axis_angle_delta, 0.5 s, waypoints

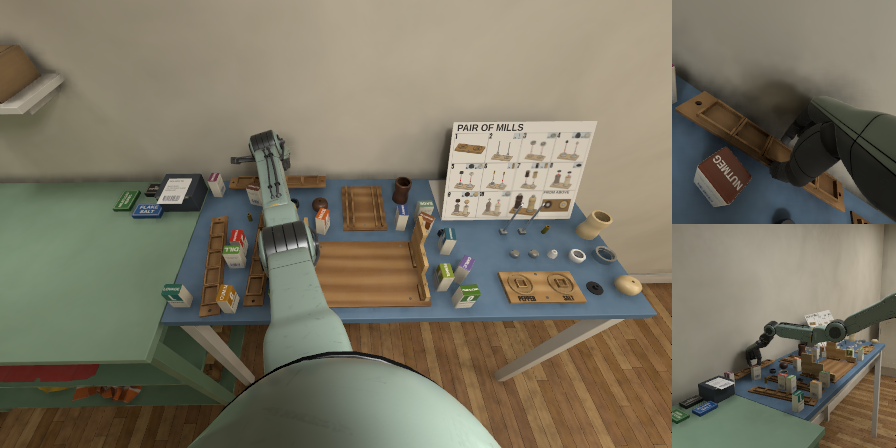R 865 272 46, 3 1 -100, 99 10 3, 21, tips 19 28 149, 20 83 150, 8 54 76, -14 51 68. Base. Head 5 50. Camera 107 6 734, 64 5 -77, 8 -100 0

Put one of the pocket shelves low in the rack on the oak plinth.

position: 0.0 -0.1 5.7; gripper: 0.6; thumb: 0.1 1.2 -0.2; index: 0.1 -1.1 -0.2; middle: 0.0 0.0 0.0; ring: 0.0 0.0 0.0
base: 0.0 0.0 0.0
